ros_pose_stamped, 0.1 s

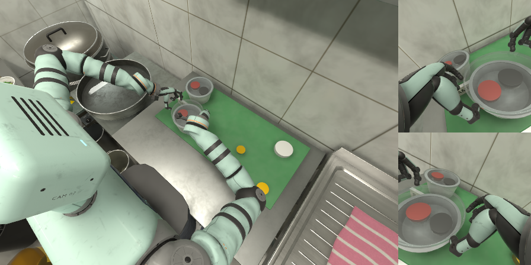R 451 95 114, 1 42 -91, 100 0 1, 40, tips 13 3 97, 12 76 98, 5 36 63. L 451 238 112, 1 -42 -91, -100 0 -1, 41, tips 13 -3 97, 13 -76 98, 5 -37 63. Base. Camera 129 -221 803, 35 34 -87, 66 -75 -3
right_pose: {position: {x: 0.4509, y: 0.0947, z: 0.1142}, orientation: {x: -0.692, y: -0.690, z: -0.154, w: 0.148}}
right_gripper: {position: 0.0403}
right_thumb: {thumb_x: 0.0132, thumb_y: 0.0031, thumb_z: 0.0969}
right_index: {index_x: 0.0124, index_y: 0.0755, index_z: 0.0977}
right_middle: {middle_x: 0.0052, middle_y: 0.0365, middle_z: 0.0626}
left_pose: {position: {x: 0.4510, y: 0.2378, z: 0.1120}, orientation: {x: 0.692, y: -0.690, z: 0.154, w: 0.149}}
left_gripper: {position: 0.0407}
left_thumb: {thumb_x: 0.0134, thumb_y: -0.0030, thumb_z: 0.0972}
left_index: {index_x: 0.0125, index_y: -0.0757, index_z: 0.0977}
left_middle: {middle_x: 0.0051, middle_y: -0.0368, middle_z: 0.0627}
base: {forward: 0.0000, left: 0.0000, turn_left: 0.000}

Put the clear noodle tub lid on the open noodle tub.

right_pose: {position: {x: 0.4488, y: 0.0958, z: 0.1037}, orientation: {x: -0.690, y: -0.691, z: -0.153, w: 0.149}}
right_gripper: {position: 0.0369}
right_thumb: {thumb_x: 0.0151, thumb_y: 0.0042, thumb_z: 0.0968}
right_index: {index_x: 0.0143, index_y: 0.0707, index_z: 0.0978}
right_middle: {middle_x: 0.0052, middle_y: 0.0365, middle_z: 0.0629}
left_pose: {position: {x: 0.4489, y: 0.2343, z: 0.1019}, orientation: {x: 0.692, y: -0.689, z: 0.155, w: 0.151}}
left_gripper: {position: 0.0376}
left_thumb: {thumb_x: 0.0166, thumb_y: -0.0035, thumb_z: 0.0968}
left_index: {index_x: 0.0141, index_y: -0.0715, index_z: 0.0978}
left_middle: {middle_x: 0.0051, middle_y: -0.0369, middle_z: 0.0619}
base: {forward: 0.0001, left: 0.0000, turn_left: 0.000}
